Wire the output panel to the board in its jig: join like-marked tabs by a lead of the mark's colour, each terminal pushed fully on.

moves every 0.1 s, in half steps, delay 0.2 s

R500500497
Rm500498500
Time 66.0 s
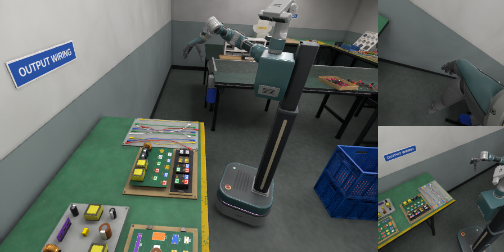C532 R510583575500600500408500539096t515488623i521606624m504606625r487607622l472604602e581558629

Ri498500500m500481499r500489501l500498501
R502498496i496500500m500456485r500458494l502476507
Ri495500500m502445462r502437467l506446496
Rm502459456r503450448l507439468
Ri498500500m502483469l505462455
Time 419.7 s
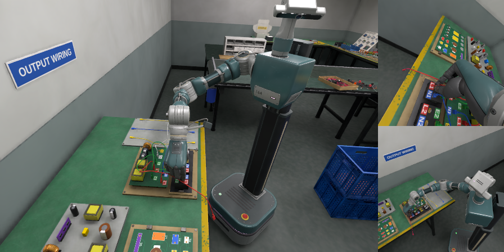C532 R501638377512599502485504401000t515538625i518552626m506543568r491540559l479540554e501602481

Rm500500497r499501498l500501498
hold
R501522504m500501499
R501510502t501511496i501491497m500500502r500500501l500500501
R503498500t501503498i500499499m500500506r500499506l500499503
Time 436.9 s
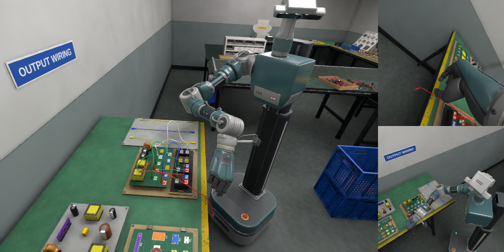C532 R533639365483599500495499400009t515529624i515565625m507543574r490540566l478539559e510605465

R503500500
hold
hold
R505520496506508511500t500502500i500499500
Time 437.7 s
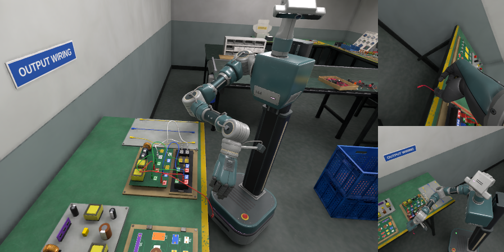C532 R535646365473596509486505401006t515532624i516563625m507543574r490540566l479539559e515606459

R510550490511520527500t499499501i499501501m500500501r500500501l500500501e543496451
R510550490511518527500t500503499i500498499r500500499e546494452
R510548490511518527500t501508498i501492498m500500497r500500498l500500498e557502453
R510550490511520527500t500499500i500501500m500501500r500500501l500500499e569508455
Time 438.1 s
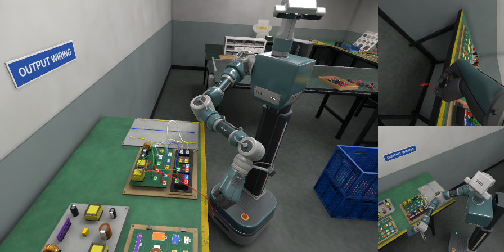C532 R536657363457588521471509405004t515533624i515561625m506543574r490540566l479539560e525606449

R508550491510518525500m500500501r500500501l500500501
R502548493508516524500m500500502l500500501
R496546501506512518500t500497501
R488538507503506510500e532522498
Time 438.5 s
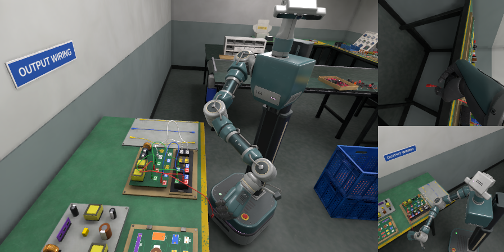C532 R537667361445576535456509410004t515533624i516561625m506543574r490540566l479539560e540609441

R484528512e510526513
R489514511
hold
hold
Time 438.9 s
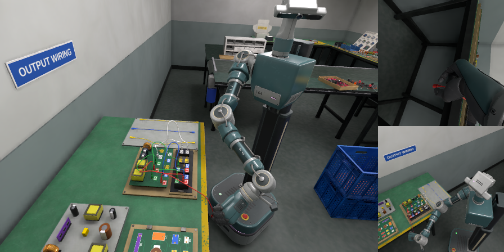C532 R534673363443573537453509412006t515532625i516562625m506543574r490540566l479539559e544613442

R494506502501508502500
R485510504500516503500
R488508504498512501500
hold
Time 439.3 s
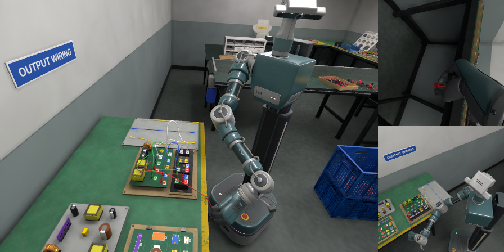C532 R532675363444572541449508415006t515532625i516562625m506543574r490540566l479539559e546613441

hold
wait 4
R498498501
hold
hold
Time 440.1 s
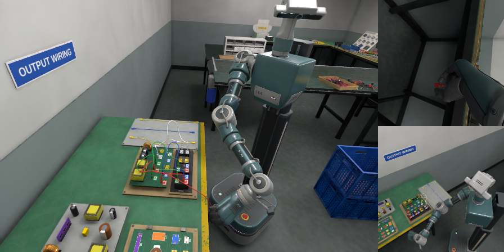C532 R532675364445573541447508416006t515532625i516562625m506543574r490540566l479539559e546613441

hold
R501498504
R499498506
R499498506
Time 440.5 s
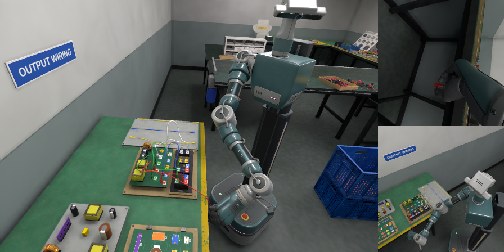C532 R531675364445573541447508415006t515532625i516562625m506543574r490540566l479539559e546613441

hold
R500500503
hold
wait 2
Rt500506500i500497501
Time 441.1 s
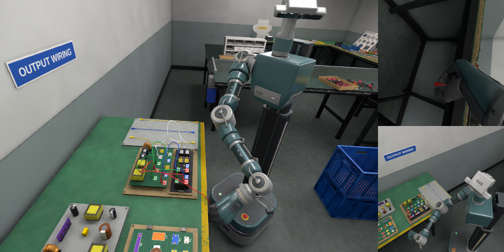C532 R531675364445573541447508415006t515532625i516562625m506543574r490540566l479539559e545613441

hold
Rt500506500i500495500
Rt500505500i501493500
Rt500502500i500498500
Rt500505498i501494498m500500499r500500499
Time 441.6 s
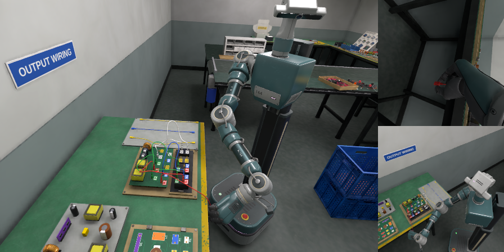C532 R531675364445573541447508416000t515537625i516558627m506543574r490540566l479539559e545613441

Rt500506497i501494497m500500497r500500497l501500498
Rt500509497i501491497
Rm500500497r500500497l501500497
Rt500503500i500497500m500500497r500500497
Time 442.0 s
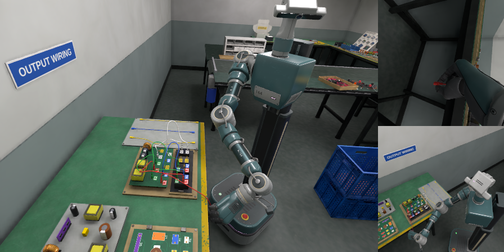C532 R531675364445573541447508416000t515541623i516554625m506544572r490540564l479539558e545613441

Ri501497499m500500497l500500498
Rm500500497r500501498l500501499
Rt501503499l500501499
Ri500497499
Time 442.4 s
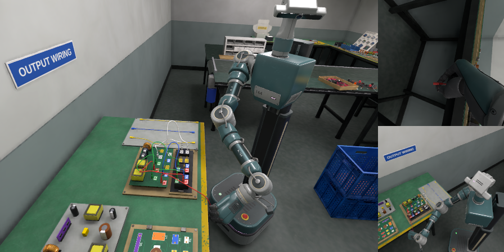C532 R531675364445573541447508416000t515541624i517553625m506544568r490540561l479539555e545613441

hold
hold
Rt500502499i500498499m500500501
Rt500497500i500502500m500500502r500500502l500500502
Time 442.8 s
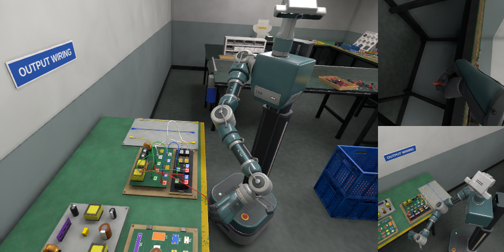C532 R531675364445573541447508416000t515542624i516553625m506544567r490541560l479540555e545613441

Rt500492501i499507501m500501504
Rt500491501i499508501m500501504
Rm500500502r499500502l500500502
Rm500500502
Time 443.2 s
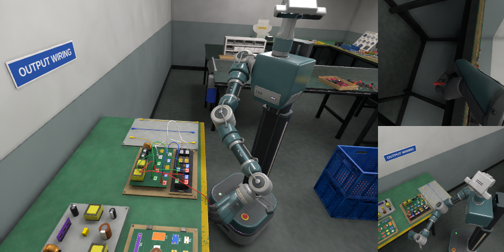C532 R531675364445573541447508416001t515535624i516559626m506544571r490541562l479540557e545613441

Rr500500502l500500502
Rm500500502r500500502
Rl500499501
Rm500499501r500499501
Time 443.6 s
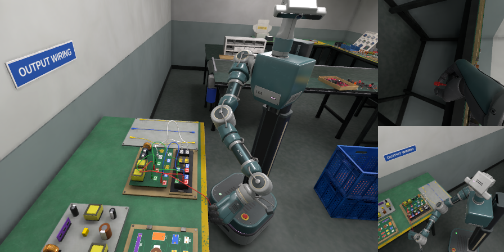C532 R531675364445573541447508416006t515532625i516561626m506544573r490541565l478540559e545613441

hold
Rl501500500
hold
hold
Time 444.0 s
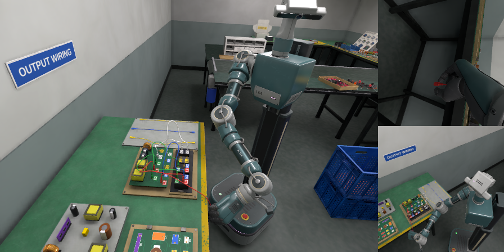C532 R531675364445573541447508416005t515532625i515562626m506543574r490540566l478539559e545613441

hold
hold
hold
R503498498503508500500
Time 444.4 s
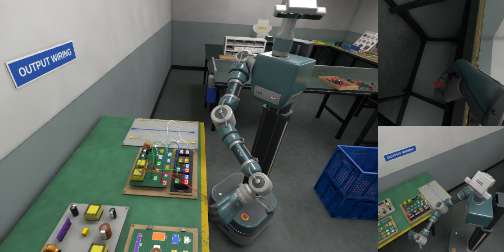C532 R531675364445573541447508416005t515532625i515562626m506543574r490540566l479539559e545613441

R504500495503514500500
R506500495
hold
R500498503
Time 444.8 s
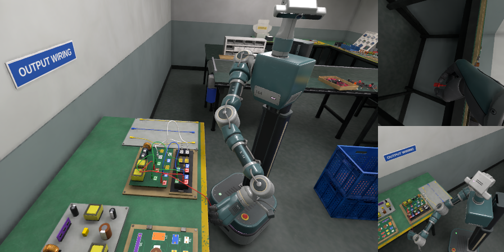C532 R532675363448572546442509419005t515532625i515562626m506543574r490540566l479539559e550612438

hold
hold
R501498504
R499498506
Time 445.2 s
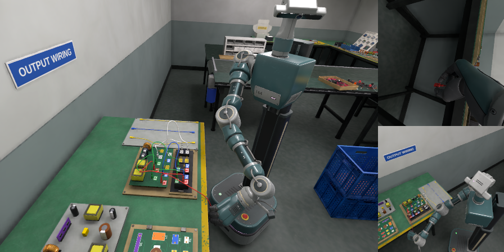C532 R532675364448572545442509419005t515532625i515562626m506543574r490540566l479539559e550612438

hold
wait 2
Rt500506500i501494500
hold
Rt500506500i501493500
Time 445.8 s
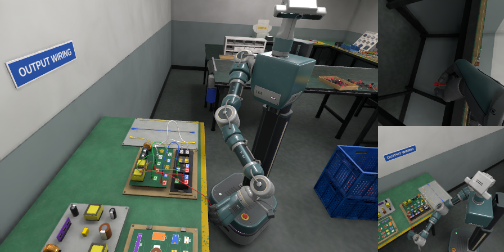C532 R531675364448572545442509419005t515532625i516561626m506543574r490540566l479539559e549612439

Rt500503499i500496499
Rt501507497i501492497m500500499r500500499l500500499
Rt501511496i502489495m500500497r500500497l500500497
Rl501500497
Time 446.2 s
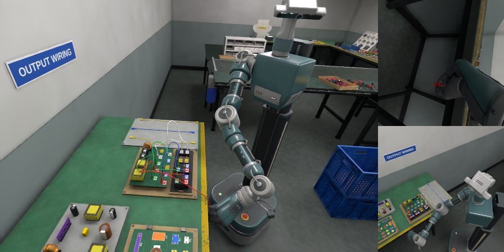C532 R531675364448572545442509419000t515536625i516557626m506543574r490540566l479539559e549612439

Rt501506498i501495498m500500497r500500497
Rt500499500i499501501m500500497r500500497l501501498
Rm500500497
Rm500500497r500501498l500501498
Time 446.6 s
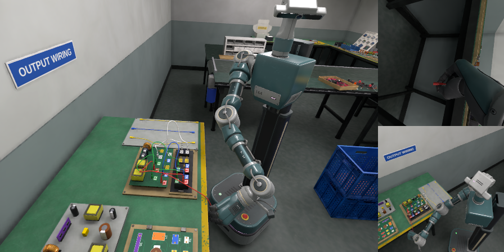C532 R531675364448572545442509419000t515542623i517551623m506543571r490540562l479539556e549612439

Rt500500501i500499501m500500505r500500505l500499505
Rl500499505
Rt500502501i500498500
Rt500504501
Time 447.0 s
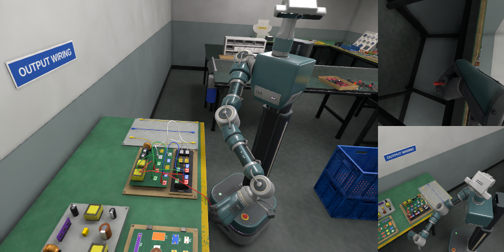C532 R531675364448572545442509419000t515539624i516553626m507543571r490540563l479539557e549612439

Rt500495500i499507500
Rt501492500i499510500
Rt501492499
hold
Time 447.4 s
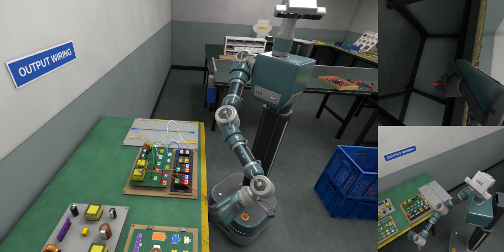C532 R531675364448572545442509419000t515538625i516555626m507543574r490540566l479539560e549612439

hold
hold
hold
hold
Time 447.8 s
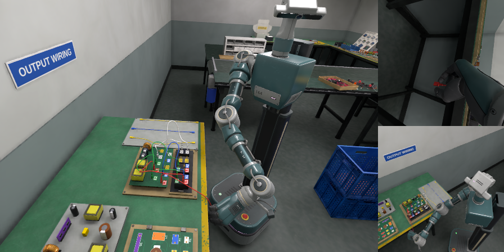C532 R531675364448572545442509419006t515532624i516562626m507544574r490540566l479539560e549612439

hold
hold
hold
hold
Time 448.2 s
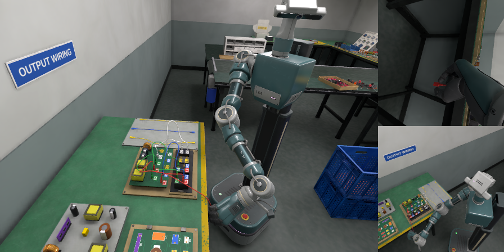C532 R531675364448572545442509419006t515532624i516562626m507544574r490540566l479539560e549612439

hold
hold
hold
R503498500502504499500
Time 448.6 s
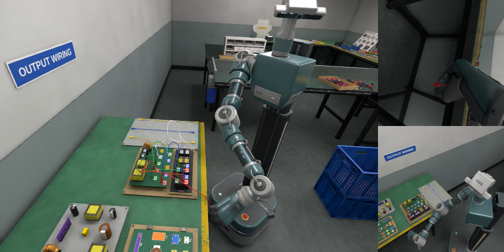C532 R531675364448572545442509419006t515532624i516562626m507544574r490540566l479539560e549612439

R504500499500506497500
hold
hold
R501498502
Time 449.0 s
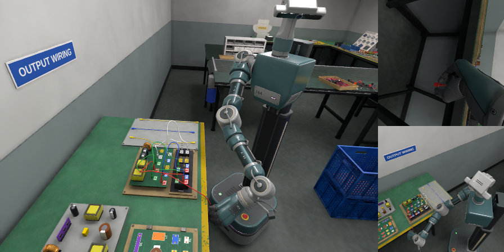C532 R532675364450573547440510421006t515532624i516562626m507544574r490540566l479539560e551612438

hold
Rt499502501i500496500
Rt500504500i501494500
Rt500505500i501494500
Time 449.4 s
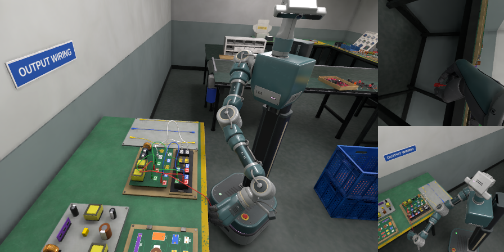C532 R532675364450573547440510421006t515532624i516562626m507544574r490540566l479539560e551612438

Rt500506500i501494500
Rt500503499i500496498
Rt501507497i501492496m500500498r500500498l500500498
Rt502511496i502489495m500500497r500500497
